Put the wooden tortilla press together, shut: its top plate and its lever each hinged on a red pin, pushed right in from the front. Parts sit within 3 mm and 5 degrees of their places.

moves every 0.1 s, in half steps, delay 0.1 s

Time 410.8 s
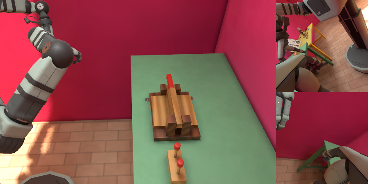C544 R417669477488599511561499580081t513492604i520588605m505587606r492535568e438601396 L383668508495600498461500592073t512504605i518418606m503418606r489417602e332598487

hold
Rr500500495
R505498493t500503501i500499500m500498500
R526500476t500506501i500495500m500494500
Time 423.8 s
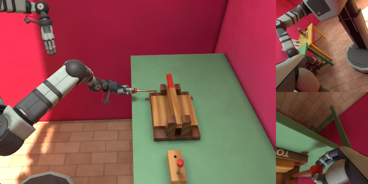C544 R491705467600501503497581559016t512524604i520553605m505552606r492536547e441629411 L383668508495600498461500592073t512504605i518418606m503418606r489417602e332598487

R502498498t503517495i499490497m500492496
R507500497500496498500
R510500498501494496500
R513500496501494496500
R510500498501496496500e509508493
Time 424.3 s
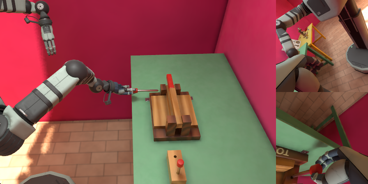C544 R493705467600499506497581559016t513524605i521553605m505552605r492536547e442629410 L383668508495600498461500592073t512504605i518418606m503418606r489417602e332598487

R510500498500496498500
R510500498500496498500
R510498498
R510498498
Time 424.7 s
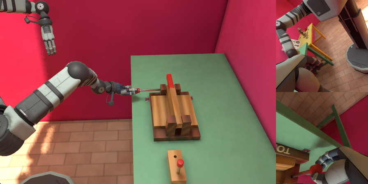C544 R495706468600498508497581559016t513524605i521553605m505552605r492536547e444630409 L383668508495600498461500592073t512504605i518418606m503418606r489417602e332598487

R510498498
R508500497
hold
hold
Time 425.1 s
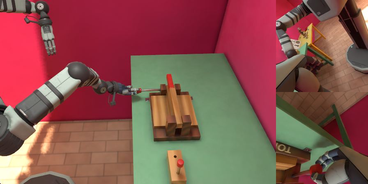C544 R497706468600498508497581559016t513524605i521553605m505552605r492536547e444630409 L383668508495600498461500592073t512504605i518418606m503418606r489417602e332598487

R503498496
R517496496
R535496497
R543498498
R544500501
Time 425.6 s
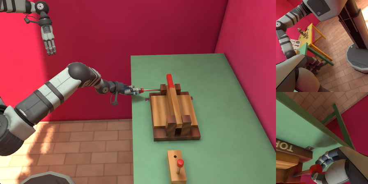C544 R502706468600498508497581559016t513524605i521553605m505552605r492536547e445631408 L383668508495600498461500592073t512504605i518418606m503418606r489417602e332598487

R544498501
R545498499
R545498499
R545498499
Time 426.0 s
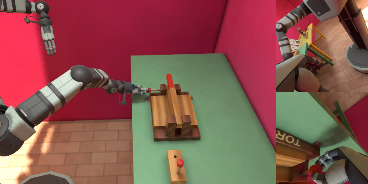C544 R512706468600498508497581559016t513524605i521553605m505552605r492536547e447633407 L383668508495600498461500592073t512504605i518418606m503418606r489417602e332598487

R541496498
R537498497
R527498498
R516498498
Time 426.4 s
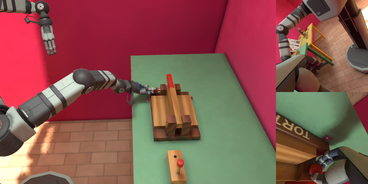C544 R520706469600498508497581559016t513524605i521553605m505552605r492536547e448637406 L383668508495600498461500592073t512504605i518418606m503418606r489417602e332598487

R508498497
hold
hold
hold
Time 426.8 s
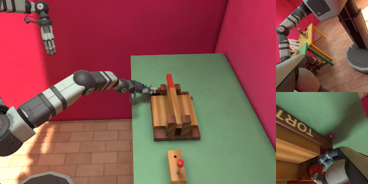C544 R521706469600498508497581559016t513524605i521553605m505552605r492536547e448637406 L383668508495600498461500592073t512504605i518418606m503418606r489417602e332598487

Rt501509498i499495499m500497499
Rt500501500i500500501m500500501
Rt500499500i500501500m500501500
hold
Rt500499500i500500499m500501499
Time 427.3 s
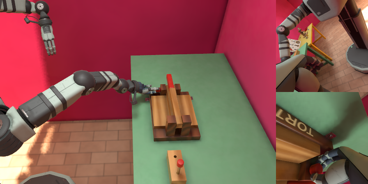C544 R522706469600498508497581559019t513522605i521555606m505553605r492536547e448637406 L383668508495600498461500592073t512504605i518418606m503418606r489417602e332598487

Ri500501500m500501500
Rt500496500i500505500m500506500
Rt500492499i500509499m500509500r500499504
Rt500490500i499510500m500511500r500498505
Rt500490500i499510500m500511500r500498506
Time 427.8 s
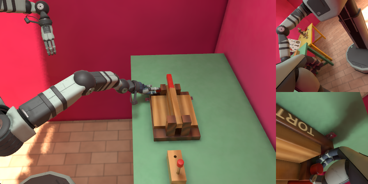C544 R522705469600498508497581559032t512517604i521561605m505560605r492535549e448637406 L383668508495600498461500592073t512504605i518418606m503418606r489417602e332598487

Rt500491500i499509500m500510500r500499504
Rt500495500m500506500r500500503
Ri500505500
hold
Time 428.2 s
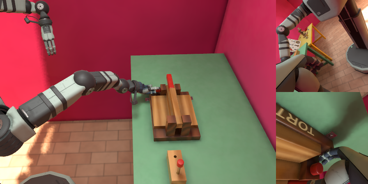C544 R522705469600498508497581559051t512508605i520570605m505571605r492534554e448637406 L383668508495600498461500592073t512504605i518418606m503418606r489417602e332598487

R484500496r500500501
R462498496i500502499e498488498
R442494495500502502500
R430488492502504502500
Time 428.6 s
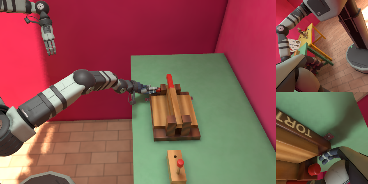C544 R517705469600498508496581559052t512507605i520572605m505571605r492534555e448634406 L383668508494600498461500592073t512504605i518418606m503418606r489417602e332598487

R442476483505508509500i501500500
R468460471507514521500i500499501
R494448459508518529500
R509448453509520532500i500499500
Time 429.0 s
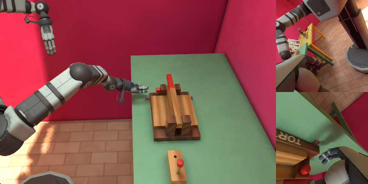C544 R507699464600509501492578562053t512507605i520573605m505571605r492534556e449623401 L383668508495600498461500592073t512504605i518418606m503418606r489417602e332598487

R520456448511522532500
R527462443511522532500e529474442
R531468438511522532500e531482438
R534470432511522532500
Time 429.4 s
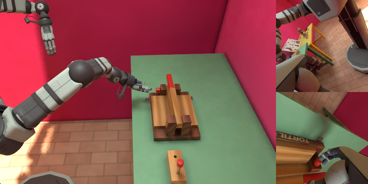C544 R512691453594532488485570569052t512507605i520572605m505571605r492534556e455615388 L383668508495600498461500592073t512504605i518418606m503418606r489417602e332598487

R534470432511522532500
R533472430512520530500
R533472430512520530500
R533472426514522530500
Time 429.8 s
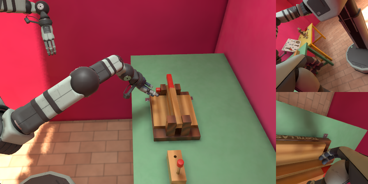C544 R519686438581554478481560578052t512507605i520572605m505571605r492534556e459612375 L383668508494600498461500592073t512504605i518418606m503418606r489417602e332598487

R531472424514522530500
R530474422514522528500
R530476422516522529500e514512449
R528478419516522529500
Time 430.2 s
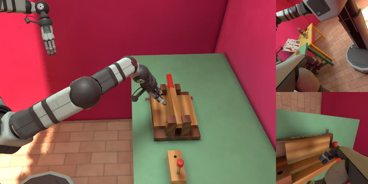C544 R525681422563573472483548586052t512507605i520572605m505571605r492534556e462612362 L383668508495600498461500592073t512504605i518418606m503418606r489417602e332598487

R527482415516522527500
R525484413519522525500
R521486410519522525500
R520490406519524525500
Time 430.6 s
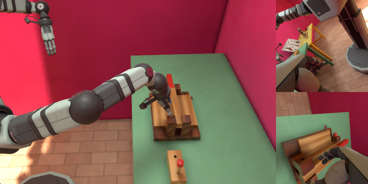C544 R531678405542587474489533594052t512507605i520572605m505571605r492534556e463614351 L383668508494600498461500592073t512504605i518418606m503418606r489417602e332598487

R518492406519524525500
R516494405521524525500
R514496403521524523500
R511498400521524521500
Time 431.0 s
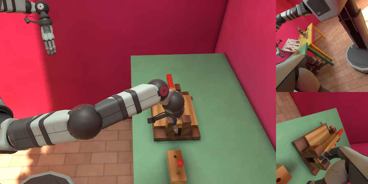C544 R534677385521596482502518598052t512507605i520572605m505571605r492534556e464618343 L383668508494600498461500592073t512504605i518418606m503418606r489417602e332598487

R509500400521524521500e507528483
R504504402521524519500e508534489
R503508413518522517500e507532491
R501506436512516512500e507526495
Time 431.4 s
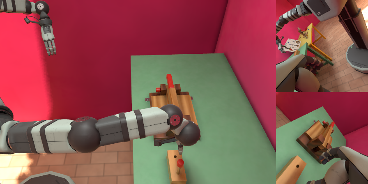C544 R536678364504600496518503598052t512507605i520572605m505571605r492534556e465624338 L384668507494600498461500592073t512504605i518418606m503418606r489417602e332598487

R498502461507510507500
R496500485
hold
hold
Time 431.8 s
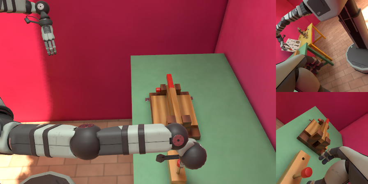C544 R537679357500600500524500597052t512507605i520572605m505571605r492534556e465626338 L384668507494600498461500592073t512504605i518418606m503418606r489417602e332598487

hold
hold
R494498499
R492498503
hold
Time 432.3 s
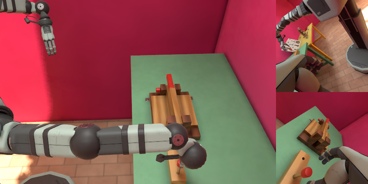C544 R536679357500600500524500597052t512507605i520572605m505571605r492534556e465626337 L384668507494600498461500592073t512504605i518418606m503418606r489417602e332598487

hold
R496500499i500499500
R496512499t500503500i500496500m500496500
R494526499t500507500i500492500m500493500
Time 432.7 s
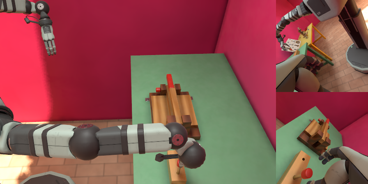C544 R536679357500600500524500597052t512507605i520571605m505571605r492534556e465626336 L384668508494600498461500592073t512504605i518418606m503418606r489417602e332598487

R494530499500498500500t500510500i500490500m500490500
R496530499t500511500i500489500m500489500
R496526499t500511500i500489500m500489500
R496522499t500511500i500490500m500490500
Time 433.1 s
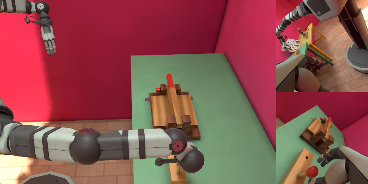C544 R536686357499600500523500597029t512518605i520559605m505560605r492534556e465629334 L384668507494600498461500592073t512504605i518418606m503418606r489417602e332598487

R496512499t500504500i500495500m500495500
Rt500500499i500499500m500499500
Rt501507498i499497499m500498499r500500499
Rt502514496i499494498m500495497r500500497
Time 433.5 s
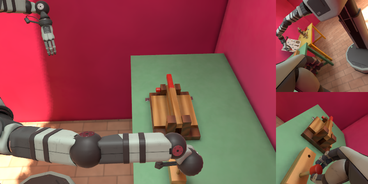C544 R536689357499600500523500597020t512522605i520554606m505554606r492534556e465630334 L383668507494600498461500592073t512504605i518418606m503418606r489417602e332598487

Rt502517495i498492498m500493497
Ri499492497
Rt502516495i498491497m500492497r500500498
Rr500500498
Rr500500498
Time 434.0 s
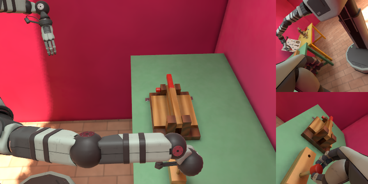C544 R536689357499600500523500597017t513524604i520553605m506553605r492534551e465630334 L384668507494600498461500592073t512504605i518418606m503418606r489417602e332598487

R496494501
R496478501r500500498
R496460501
R496446501
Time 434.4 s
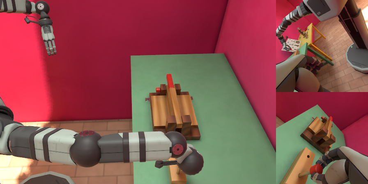C544 R536685357499600500523500597017t513524604i520553605m506553605r492534549e465628335 L384668507494600498461500592073t512504605i518418606m503418606r489417602e332598487

R494442501t501516495r500501498
R494448499e501482522
R496458499e503488523
R496476499e502494514
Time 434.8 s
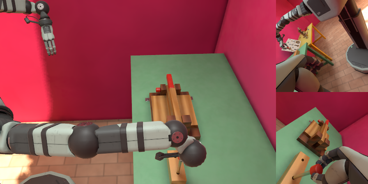C544 R536675357500600500523500597017t512524604i520553605m506553605r492535548e465624338 L383668508494600498461500592073t512504605i518418606m503418606r489417602e332598487

Rr500501499e501500506
R496498499
hold
hold
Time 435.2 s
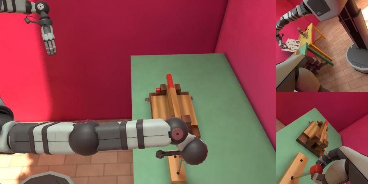C544 R536674357499600500523500597017t512524604i520553605m506553605r492536547e465624339 L384668507494600498462500592073t512504605i518418606m503418606r489417602e332598487

R488494512493494495500
R480492525485486490500
R475488535478480487500
R470490538474478486500
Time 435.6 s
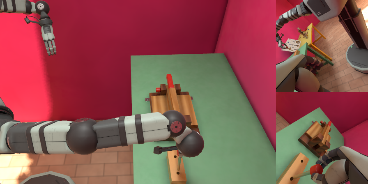C544 R534673361506599491515508599017t512524604i520553605m506553605r492536547e463619338 L384668507494600498461500592073t512504605i518418606m503418606r489417602e332598487

R468492542474476484500
R468498542474476484500
R468504540474476484500
R468510540472474484500
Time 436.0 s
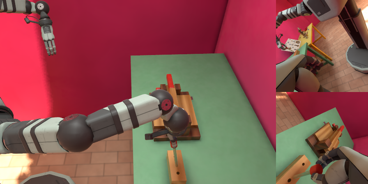C544 R528673369520594474499527596017t512524604i520553605m506553605r492536547e460614335 L383668507494600498461500592073t512504605i518418606m503418606r489417602e332598487

R468514538474474484500
R468514538474476484500
R466514537476476482500e501492510
R464516537476476482500e501494510
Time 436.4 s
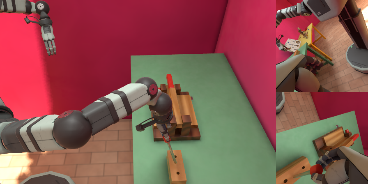C544 R522676377538584462486546588017t512524604i520553605m506553605r492536547e459611336 L384668508494600498461500592073t512504605i518418606m503418606r489417602e332598487

R462518535476476482500e502492516
R463518533474474482500
R461520533476474482500
R459522530479474481500
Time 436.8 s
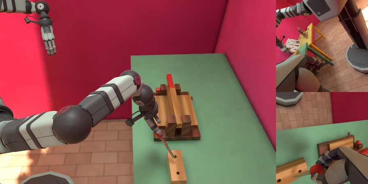C544 R515680385556571456478563574017t512524604i520553605m506553605r492536547e458609339 L383668508494600498461500592073t512504605i518418606m503418606r489417602e332598487

R457522528479474481500
R458522526479474481500
R458522526479474481500
R458522526479474479500
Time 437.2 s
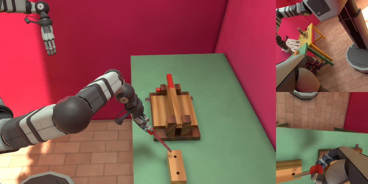C544 R507684391573554459476577559017t512524604i520553605m506553605r492536547e458606345 L383668508494600498461500592073t512504605i518418606m503418606r489417602e332598487

R458522524479474479500
R458520524479474479500
R456520522481474481500e499498561
R458520522481474481500e499502564
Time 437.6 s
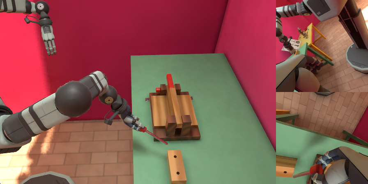C544 R499689397588536468479589541017t512524604i520553605m506553605r492536547e457604356 L383668508494600498461500592073t512504605i518418606m503418606r489417602e332598487

R463522521481472479500
R467522521481472479500
R474520523481474479500
R485520522481474479500
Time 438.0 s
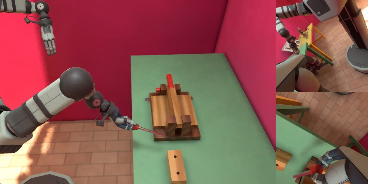C544 R493693402597518483486596525017t512524604i520553605m506553605r492536547e456605372 L383668508494600498461500592073t512504605i518418606m503418606r489417602e332598487

R495520519481474479500
R500518516483474479500
R502514514486478484500
R501510510492484489500
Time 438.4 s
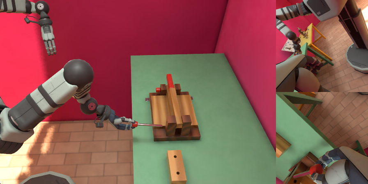C544 R492696407600503500497599511017t512524604i520553605m506553605r492536547e454610385 L383668508494600498461500592073t512504605i518418606m503418606r489417602e332598487

R501504504495492493500e493508521
hold
hold
hold
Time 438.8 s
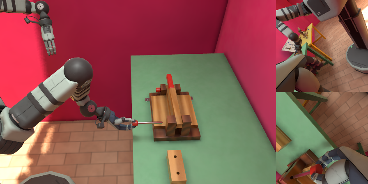C544 R493697408600500503500600508017t512524604i520553605m506553605r492536547e452610387 L383668508495600498461500592073t512504605i518418606m503418606r489417602e332598487

hold
hold
R499498496
R501498496
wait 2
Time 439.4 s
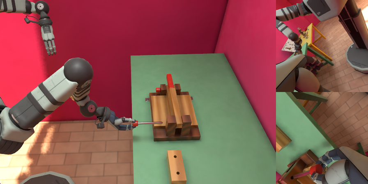C544 R493697408600500503499600508017t512524604i520553605m506553605r492536547e453610387 L383668508495600498461500592073t512504605i518418606m503418606r489417602e332598487

hold
R500500498
R507500497
R510500498
R510498498
R510498499500498500500
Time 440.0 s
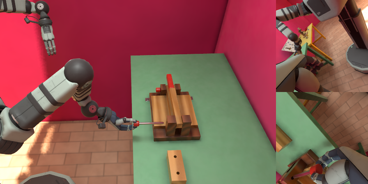C544 R495697408600500503499600508017t512524604i520553605m506553605r492536547e453610386 L383668508495600498461500592073t512504605i518418606m503418606r489417602e332598487

R510500499
R510500498
R510500498
R510500499
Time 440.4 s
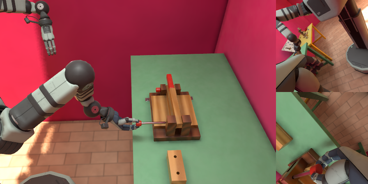C544 R497697408600500504499600508017t512524604i520553605m506553605r492536547e454610384 L383668508495600498461500592073t512504605i518418606m503418606r489417602e332598487

R508498499
R508498497
hold
R502500498
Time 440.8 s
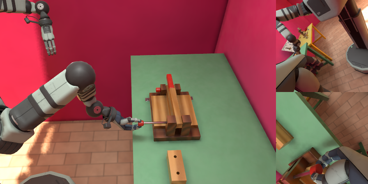C544 R499697408600500504499600508017t512524604i520553605m506553605r492536547e455610383 L383668508495600498461500592073t512504605i518418606m503418606r489417602e332598487

hold
hold
R514498498
R533498499
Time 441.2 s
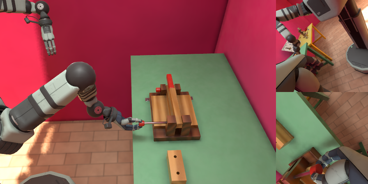C544 R500697408600500504499600508017t512524604i520553605m506553605r492536547e456611382 L383668508495600498461500592073t512504605i518418606m503418606r489417602e332598487

R543498498
R545498499
R544498501
R542498500
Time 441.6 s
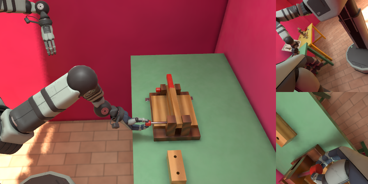C544 R509697408600500504499600508017t512524604i520553605m506553605r492536547e458611377 L383668508494600498461500592073t512504605i518418606m503418606r489417602e332598487

R542498500e513512480
R542498500e513512482
R540500500
R536498499
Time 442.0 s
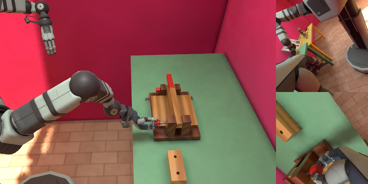C544 R519697409600500504499600508017t512524604i520553605m506553605r492536547e460613374 L383668508495600498461500592073t512504605i518418606m503418606r489417602e332598487

R526498500
R516498498e497500506
Re497498508
Rt500516495i500492497m499492497
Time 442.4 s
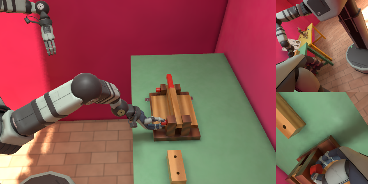C544 R524697409600500504499600508017t512524604i520553605m506553605r492536547e460613374 L383668508494600498462500592073t512504605i518418606m503418606r489417602e332598487

R500498498
hold
Rt501512497i499494499m500494498
Rt501504499i499498500m500498499
